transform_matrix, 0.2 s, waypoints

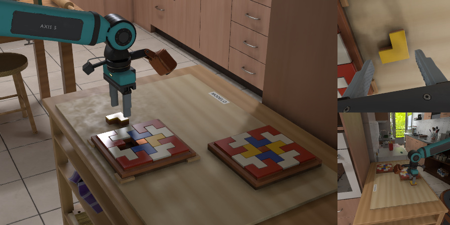R 688 230 58, 0 0 -100, -39 92 0, 67. Camera 639 -1027 704, 13 87 -47, 99 -15 0
matrix: -0.919 -0.393 -0.002 0.688 -0.393 0.919 0.002 0.230 0.001 0.002 -1.000 0.058; gripper: 0.067

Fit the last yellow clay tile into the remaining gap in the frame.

matrix: -0.916 -0.401 -0.003 0.688 -0.401 0.916 0.001 0.230 0.002 0.002 -1.000 0.053
